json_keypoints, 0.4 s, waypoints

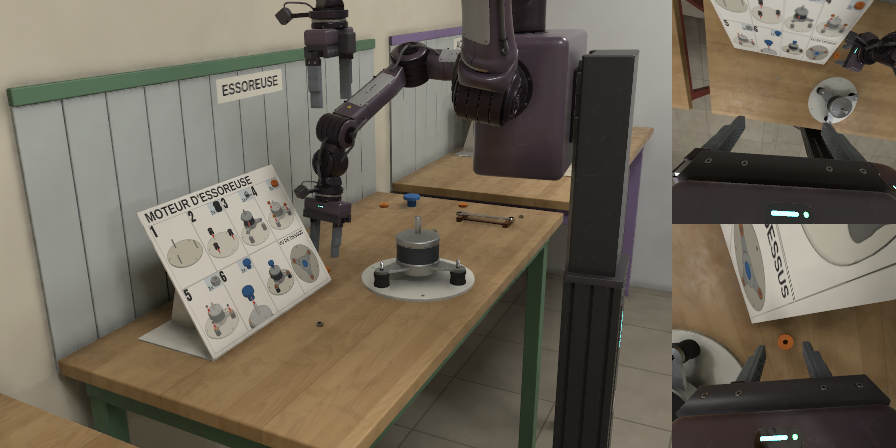R 492 63 56, 3 16 -99, 97 -25 0, 52. L 343 296 452, 0 0 -100, 0 -100 0, 110. Base. Camera -227 1443 619, 42 -85 -31, -90 -44 -3
{"right": {"points": [488.0, 44.2, 174.2, 457.1, 71.9, 55.9, 527.2, 54.1, 55.6]}, "left": {"points": [343.3, 295.7, 571.8, 343.0, 230.7, 451.8, 343.0, 360.7, 451.8]}, "base": [0.0, 0.0, 0.000]}

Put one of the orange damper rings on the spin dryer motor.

{"right": {"points": [488.9, 43.8, 134.2, 458.3, 71.4, 15.8, 528.5, 53.5, 15.7]}, "left": {"points": [343.1, 296.1, 571.9, 342.7, 231.1, 451.9, 342.7, 361.1, 451.9]}, "base": [-0.2, 0.1, 0.000]}
